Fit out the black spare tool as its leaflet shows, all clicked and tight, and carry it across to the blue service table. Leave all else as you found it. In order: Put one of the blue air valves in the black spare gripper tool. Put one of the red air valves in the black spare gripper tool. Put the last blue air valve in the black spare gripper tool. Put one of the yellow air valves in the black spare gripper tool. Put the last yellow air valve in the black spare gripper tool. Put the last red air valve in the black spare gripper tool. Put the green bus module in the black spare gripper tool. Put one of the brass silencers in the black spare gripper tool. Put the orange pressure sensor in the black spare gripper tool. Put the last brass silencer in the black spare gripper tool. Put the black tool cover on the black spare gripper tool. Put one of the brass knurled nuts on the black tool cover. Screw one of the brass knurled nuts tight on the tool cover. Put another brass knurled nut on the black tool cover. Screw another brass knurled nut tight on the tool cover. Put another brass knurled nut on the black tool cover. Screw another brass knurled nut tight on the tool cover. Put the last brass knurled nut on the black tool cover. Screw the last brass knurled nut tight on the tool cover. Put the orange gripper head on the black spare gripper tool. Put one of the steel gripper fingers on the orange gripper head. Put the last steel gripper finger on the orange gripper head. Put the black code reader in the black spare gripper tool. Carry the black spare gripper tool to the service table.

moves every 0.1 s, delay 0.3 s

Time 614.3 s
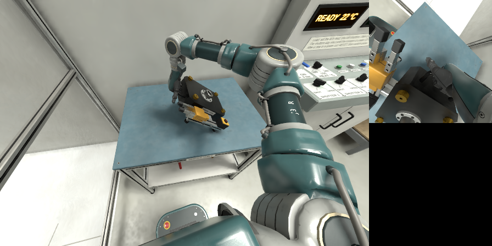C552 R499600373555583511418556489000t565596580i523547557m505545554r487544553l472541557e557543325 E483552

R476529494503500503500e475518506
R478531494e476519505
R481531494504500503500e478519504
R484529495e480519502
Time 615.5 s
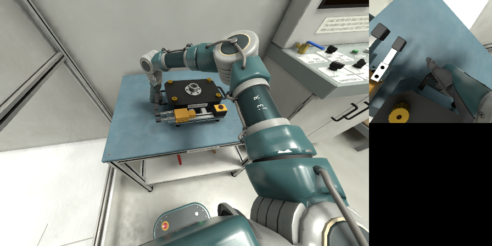C552 R477613368558581511420559487000t564596580i523546555m505545553r487544553l472542558e533536326 E483552

R500498499e498502504
Re499501504
Re500501504
Re500501504
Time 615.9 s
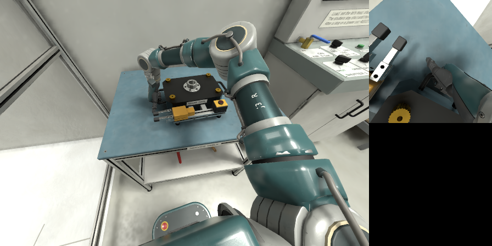C552 R475611368558581511420559487000t564596580i523546555m505545553r488544552l472542558e531533325 E483552

hold
hold
R500503498498501501500i500501498m500501498r500501498
R499506498i500499509m500498510r500498510l500500506
R498506498i499506533m500506536r501506535l499511525e504512503
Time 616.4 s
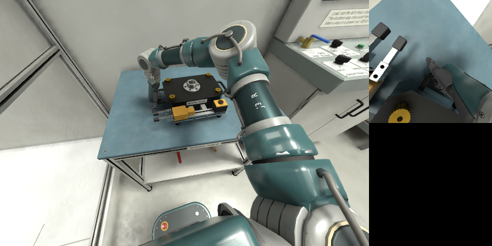C552 R475611368557581511420558487000t564596580i523545555m505545553r488544552l472542558e531533325 E483552

R499505498i500529546m500534555r500527550l497522531e507510503
R500505498i503541539m500542545r497536540l497523523
R501500499i502531518m500531520r497529518
R502497498i500513505m500515506r500513505l499508503
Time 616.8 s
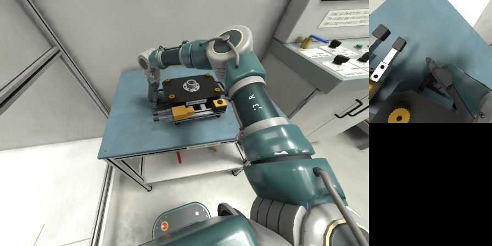C552 R474612369557582509419558486000t564596580i521542566m505541566r489541565l472542567e530536326 E483552

R501497498m500513504r500505501l499505501
R500497498m500515503
R500496498m500513502
R501496497
